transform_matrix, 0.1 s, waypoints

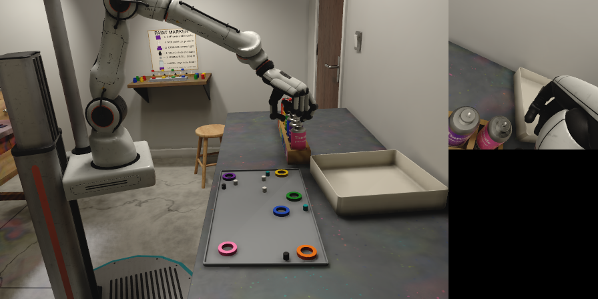R 664 -175 153, 3 -2 -100, 78 -62 3, 28, tips 23 32 154, 23 101 156, 9 61 105, -14 57 94, -31 55 85. Base. Camera 142 -1244 517, 23 90 -36, 96 -27 -6
matrix: 0.622 0.782 0.031 0.664 0.783 -0.622 -0.015 -0.175 0.008 0.034 -0.999 0.153; gripper: 0.028; thumb: 0.023 0.032 0.154; index: 0.023 0.101 0.156; middle: 0.009 0.061 0.105; ring: -0.014 0.057 0.094; little: -0.031 0.055 0.085
base: 0.000 0.000 0.000

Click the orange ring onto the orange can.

matrix: 0.694 0.720 0.031 0.633 0.720 -0.693 -0.027 -0.250 0.002 0.041 -0.999 0.140; gripper: 0.029; thumb: 0.023 0.031 0.155; middle: 0.009 0.062 0.104; little: -0.030 0.056 0.084
